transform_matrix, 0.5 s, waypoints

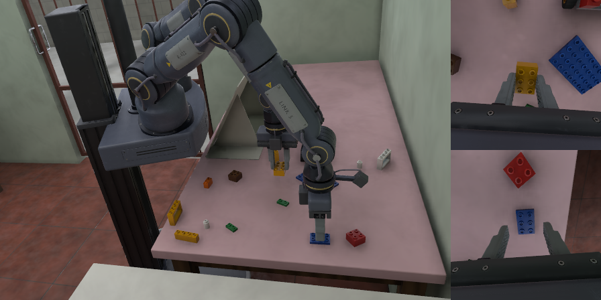R 403 -492 783, 0 0 -100, -29 -96 0, 53. L 367 -228 801, 0 0 -100, 93 -38 0, 30. Base. Camera 198 -1153 1417, 2 87 -50, 99 -10 -14
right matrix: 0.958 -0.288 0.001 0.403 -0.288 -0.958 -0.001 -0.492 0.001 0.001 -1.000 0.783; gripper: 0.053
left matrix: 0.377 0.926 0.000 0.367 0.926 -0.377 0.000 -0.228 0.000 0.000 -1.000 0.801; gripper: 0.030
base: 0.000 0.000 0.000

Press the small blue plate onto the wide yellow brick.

right matrix: 0.958 -0.288 0.001 0.404 -0.288 -0.958 -0.001 -0.491 0.001 0.001 -1.000 0.783
left matrix: 0.348 0.938 0.001 0.488 0.938 -0.348 0.005 -0.094 0.005 0.000 -1.000 0.833; gripper: 0.000
